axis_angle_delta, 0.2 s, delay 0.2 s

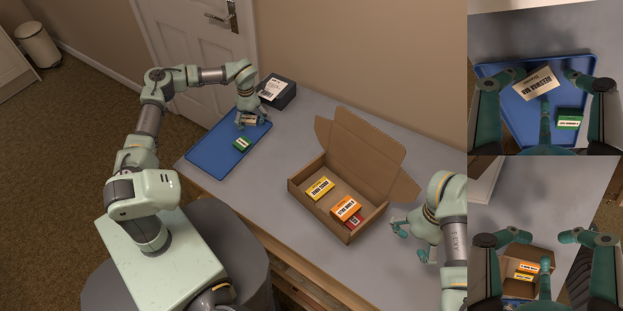R 532 -311 136, 0 0 -100, -99 16 0, 44, tips 0 -30 132, 26 15 133, -26 15 133. L 542 387 24, 0 0 -100, 62 -78 0, 70, tips 0 42 147, 37 -21 146, -37 -22 147. Base. Camera 62 -367 978, 27 55 -79, 79 -59 -14

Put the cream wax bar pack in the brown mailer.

right gripper: 4.5; thumb: 0.0 0.0 0.1; index: 0.0 0.0 0.0; middle: 0.0 0.0 0.0
left position: 0.0 0.0 -0.2; gripper: 6.5; thumb: 0.0 -0.4 0.0; index: -0.4 0.2 0.0; middle: 0.4 0.2 0.0
base: 0.0 0.0 0.0
